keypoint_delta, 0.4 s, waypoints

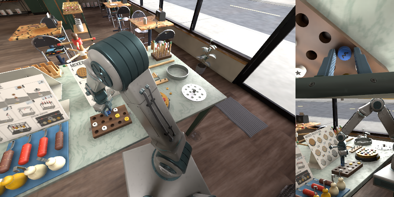R -255 585 368, 0 100 -1, 33 1 94, 34. Camera 627, 0 77 64, 100 0 0

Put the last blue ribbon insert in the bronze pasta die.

R499500500511500526493499474
